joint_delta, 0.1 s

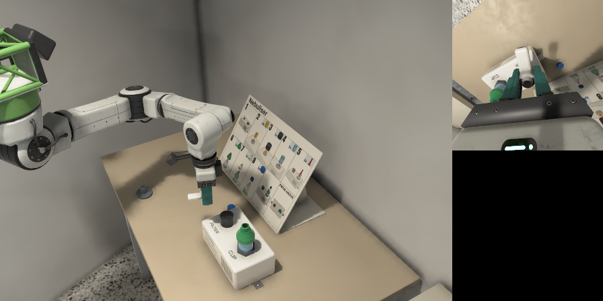R joints -16 78 83 105 -82 -100 -52, 670 -261 955, -2 1 -100, 59 80 0, 28. Torso joints 400. Base. Camera 120 -950 1758, 55 59 -59, 71 -70 -5

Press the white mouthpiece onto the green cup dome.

R583513478428495494400472 B500500500
